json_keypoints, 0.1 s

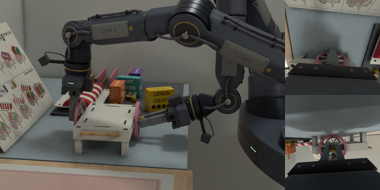R 456 -12 50, 94 -15 -31, 16 99 0, 21. L 645 -44 54, 9 -2 -100, -17 -99 0, 0. Base. Camera 546 1111 444, -7 -96 -28, -100 7 2
{"right": {"points": [343.2, 6.5, 87.3, 452.4, -32.1, 49.6, 458.9, 8.1, 49.4]}, "left": {"points": [634.2, -41.8, 173.0, 643.6, -53.6, 53.5, 647.0, -33.9, 53.5]}, "base": [0.0, 0.0, 0.000]}

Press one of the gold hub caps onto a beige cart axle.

{"right": {"points": [342.4, 7.1, 87.8, 453.1, -21.3, 49.9, 456.3, -1.5, 49.8]}, "left": {"points": [634.1, -41.7, 172.9, 642.9, -53.3, 53.3, 646.4, -33.6, 53.3]}, "base": [0.1, 0.1, 0.000]}
